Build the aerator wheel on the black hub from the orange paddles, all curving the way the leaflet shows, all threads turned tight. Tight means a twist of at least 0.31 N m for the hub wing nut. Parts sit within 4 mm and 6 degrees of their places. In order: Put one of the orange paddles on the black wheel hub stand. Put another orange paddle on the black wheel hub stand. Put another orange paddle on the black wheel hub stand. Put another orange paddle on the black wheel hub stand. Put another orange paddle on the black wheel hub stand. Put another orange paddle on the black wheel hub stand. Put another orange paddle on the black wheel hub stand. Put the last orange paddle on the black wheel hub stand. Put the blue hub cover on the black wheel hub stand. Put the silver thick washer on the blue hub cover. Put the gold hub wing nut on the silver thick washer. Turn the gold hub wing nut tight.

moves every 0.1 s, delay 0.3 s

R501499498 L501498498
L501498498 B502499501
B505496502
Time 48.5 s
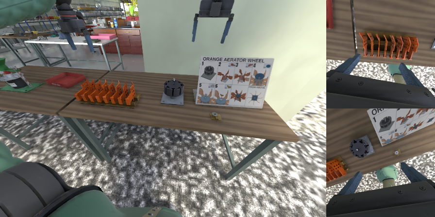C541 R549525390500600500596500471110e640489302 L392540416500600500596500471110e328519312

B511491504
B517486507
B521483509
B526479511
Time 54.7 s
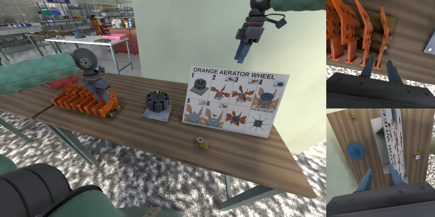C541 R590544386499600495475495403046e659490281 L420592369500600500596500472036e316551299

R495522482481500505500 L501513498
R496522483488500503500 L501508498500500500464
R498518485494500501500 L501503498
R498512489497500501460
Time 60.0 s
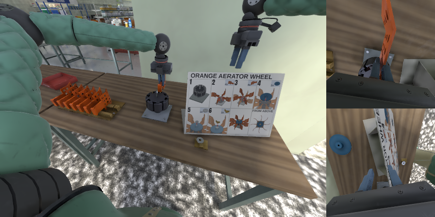C541 R581547374499599485496485401040e659491281 L498584399500600500596500472007e379508361

hold
hold
hold
L501503499
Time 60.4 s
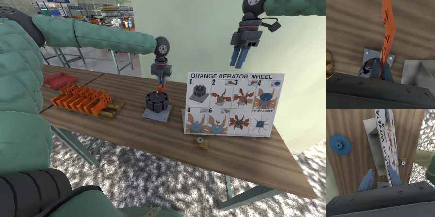C541 R581547374499599485496485401040e659492281 L498587399500600500596500472007e379510361

L501508499
L500513499e507506506
L500516499e506506506
L500515499
L500511498
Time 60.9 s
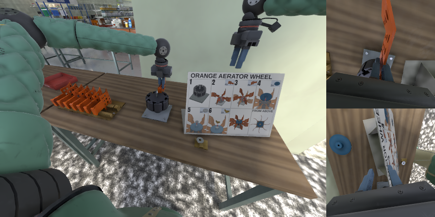C541 R581547374499599485496485401040e659492281 L498589400500600500596500472007e380511362

L500508498
L500505499501500500529
L500502499
L500501499500500500500
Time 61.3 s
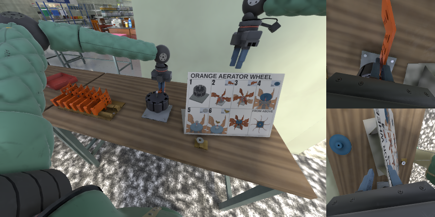C541 R581547374499599485496485401040e659492281 L498596399500600500596500472007e380513363

hold
L500497499
L500492499
L500485498
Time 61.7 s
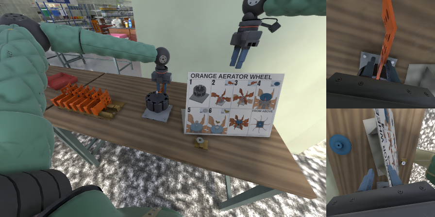C541 R581547374499599485496485401040e659492281 L498598399500600500596500472031e380514363

L500478498
L498473498e502491498
L491477497
L481484493
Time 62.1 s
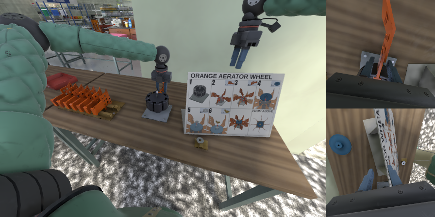C541 R581547374499599485496485401040e659492281 L498595399500600500596500472036e380513363

L468490489
R499498499 L458492486
L450494484e459511474
L449496483e460512472
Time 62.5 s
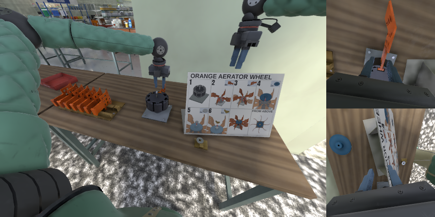C541 R581547374499599485496485401040e658492281 L494587398500600500596500472036e375510359

L449497483e459516470
L448498483e460520469
L449498482e461523467
L450498483e463524466
